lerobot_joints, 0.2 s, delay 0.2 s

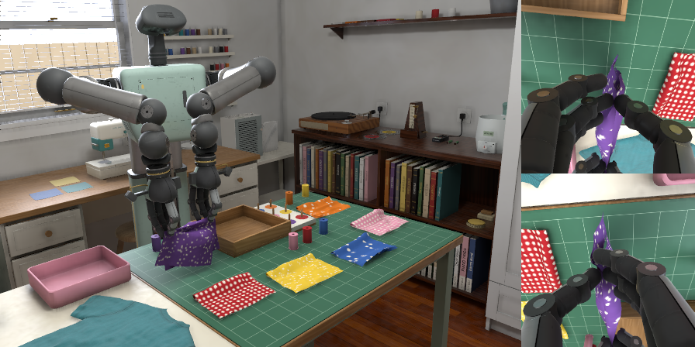R joints 104 27 -114 85 -70 15 -47, 600 -165 152, 1 5 -100, -96 -26 -3, 0, tips 0 -16 144, 23 -5 145, 0 1 147, -23 12 145. L joints 103 3 -110 80 -69 14 3, 564 -37 152, 5 -5 -100, 96 27 3, 0, tips 0 15 143, 23 -10 145, 0 -1 147, -23 -11 144. Torso joints 753. Base. Camera 1768 -462 624, -86 43 -27, 45 89 -4
{"right_j1.pos": 104.1, "right_j2.pos": 27.1, "right_j3.pos": -114.3, "right_j4.pos": 84.9, "right_j5.pos": -70.2, "right_j6.pos": 14.7, "right_j7.pos": -47.3, "right_grip.pos": 0, "right_thumb_x.pos": 0.0, "right_thumb_y.pos": -16.2, "right_thumb_z.pos": 143.6, "right_index_x.pos": 23.0, "right_index_y.pos": -5.4, "right_index_z.pos": 144.6, "right_middle_x.pos": 0.0, "right_middle_y.pos": 1.1, "right_middle_z.pos": 147.0, "right_ring_x.pos": -23.0, "right_ring_y.pos": 12.3, "right_ring_z.pos": 145.0, "left_j1.pos": 102.6, "left_j2.pos": 3.0, "left_j3.pos": -110.4, "left_j4.pos": 79.5, "left_j5.pos": -69.1, "left_j6.pos": 13.8, "left_j7.pos": 3.1, "left_grip.pos": 0, "left_thumb_x.pos": 0.0, "left_thumb_y.pos": 15.3, "left_thumb_z.pos": 143.5, "left_index_x.pos": 23.0, "left_index_y.pos": -10.1, "left_index_z.pos": 144.7, "left_middle_x.pos": 0.0, "left_middle_y.pos": -1.4, "left_middle_z.pos": 146.7, "left_ring_x.pos": -23.0, "left_ring_y.pos": -11.1, "left_ring_z.pos": 144.5, "t1.pos": 752.5, "forward.pos": 0.0, "left.pos": 0.0, "turn_left.pos": 0.0}

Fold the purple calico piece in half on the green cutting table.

{"right_j1.pos": 103.9, "right_j2.pos": 27.2, "right_j3.pos": -114.3, "right_j4.pos": 85.1, "right_j5.pos": -70.1, "right_j6.pos": 14.5, "right_j7.pos": -47.2, "right_grip.pos": 0, "right_thumb_x.pos": 0.0, "right_thumb_y.pos": -11.3, "right_thumb_z.pos": 141.1, "right_index_x.pos": 23.0, "right_index_y.pos": -5.5, "right_index_z.pos": 144.1, "right_middle_x.pos": 0.0, "right_middle_y.pos": -5.0, "right_middle_z.pos": 143.9, "right_ring_x.pos": -23.0, "right_ring_y.pos": 12.0, "right_ring_z.pos": 145.0, "left_j1.pos": 102.4, "left_j2.pos": 3.1, "left_j3.pos": -110.4, "left_j4.pos": 79.8, "left_j5.pos": -68.9, "left_j6.pos": 13.3, "left_j7.pos": 3.4, "left_grip.pos": 0, "left_thumb_x.pos": 0.0, "left_thumb_y.pos": 8.9, "left_thumb_z.pos": 140.9, "left_index_x.pos": 23.0, "left_index_y.pos": -10.0, "left_index_z.pos": 144.7, "left_middle_x.pos": 0.0, "left_middle_y.pos": 6.2, "left_middle_z.pos": 143.7, "left_ring_x.pos": -23.0, "left_ring_y.pos": -11.0, "left_ring_z.pos": 144.5, "t1.pos": 752.5, "forward.pos": 0.1, "left.pos": 0.1, "turn_left.pos": 0.0}
